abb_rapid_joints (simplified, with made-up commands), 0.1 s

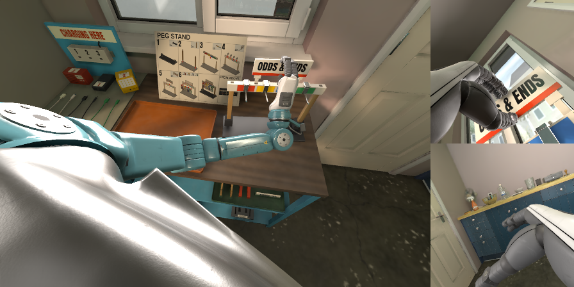R joints -53 13 28 109 40 23 62, 233 -493 100, 93 16 -34, 25 -93 25, 96, tips 15 -12 123, 21 106 124, 4 106 125. L joints 40 5 -48 66 -101 -79 102, 631 178 293, 83 56 1, 2 0 -100, 38, tips 14 -21 124, 21 -72 125, 4 -76 125. Torso joints 358. Base. Head 38 55. Camera 108 44 602, 45 35 -82, 62 -79 0
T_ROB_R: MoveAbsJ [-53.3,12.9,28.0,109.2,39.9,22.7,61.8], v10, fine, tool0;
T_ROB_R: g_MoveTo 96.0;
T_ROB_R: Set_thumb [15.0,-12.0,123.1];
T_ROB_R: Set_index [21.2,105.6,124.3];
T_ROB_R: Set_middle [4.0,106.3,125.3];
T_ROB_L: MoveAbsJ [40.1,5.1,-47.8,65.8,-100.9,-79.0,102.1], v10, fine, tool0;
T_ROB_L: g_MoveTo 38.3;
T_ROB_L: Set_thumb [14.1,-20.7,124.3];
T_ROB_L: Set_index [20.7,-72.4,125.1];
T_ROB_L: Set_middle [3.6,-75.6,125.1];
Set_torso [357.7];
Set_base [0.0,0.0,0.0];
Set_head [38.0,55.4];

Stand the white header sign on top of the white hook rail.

T_ROB_L: MoveAbsJ [40.1,4.8,-47.9,64.7,-101.1,-79.4,103.0], v50, fine, tool0;
T_ROB_L: g_MoveTo 23.8;
T_ROB_L: Set_thumb [16.5,-41.7,119.2];
T_ROB_L: Set_index [20.2,-60.5,122.2];
T_ROB_L: Set_middle [3.9,-67.6,123.1];
Set_base [0.0,0.2,0.0];
Set_head [37.9,55.4];
